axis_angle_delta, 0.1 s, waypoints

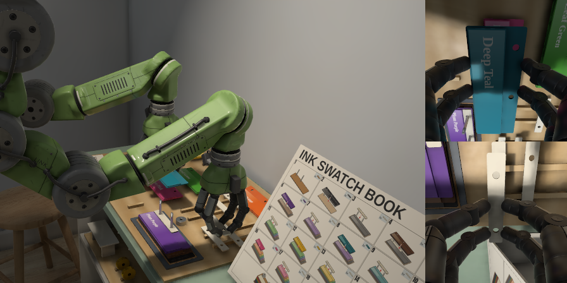R 456 -218 811, 0 0 -100, 100 0 0, 10, tips 19 -13 146, 18 13 146, -18 12 145, -18 -14 145. L 440 66 826, 1 1 -100, 100 0 1, 52, tips 18 34 146, 18 -35 146, -18 -35 146, -18 34 146. Base. Camera -12 -979 1368, 46 80 -38, 88 -48 5

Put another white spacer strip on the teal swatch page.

right position: 0.0 0.1 -0.1; rotation: -0.40 0.48 0.78 0.8; gripper: 0.0; thumb: 0.0 2.5 -1.4; index: 0.0 -3.6 -2.3; middle: 0.0 -3.5 -2.2; ring: 0.0 3.4 -2.1
left position: -2.3 -5.1 0.3; rotation: -0.73 0.36 -0.59 0.9; gripper: 3.8; thumb: 0.0 -1.4 -0.3; index: 0.0 2.0 -0.5; middle: 0.0 2.1 -0.4; ring: 0.0 -2.0 -0.4
base: 0.0 0.0 0.0
